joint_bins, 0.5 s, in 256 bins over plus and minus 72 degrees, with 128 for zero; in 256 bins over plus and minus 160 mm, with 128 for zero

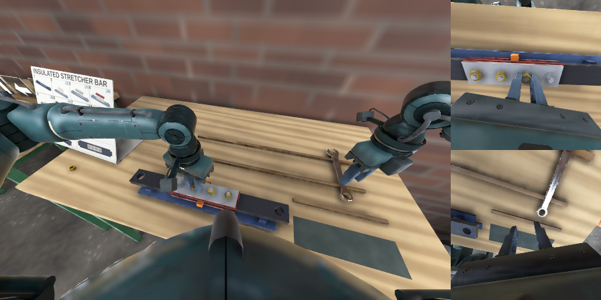R joints 80 82 -72 129 -86 96 -148, 330 -330 127, 0 0 -100, 26 -97 0, 34. L joints 90 34 -93 124 88 -88 -116, 339 89 80, 0 0 -100, 43 90 0, 18. Torso joints 379. Base. Head 0 46. Camera 110 0 458, 70 0 -72, 0 -100 0

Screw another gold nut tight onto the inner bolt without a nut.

128 128 128 128 128 128 128 79 128 128 127 128 128 128 46 76 129 128 128 128 128 128
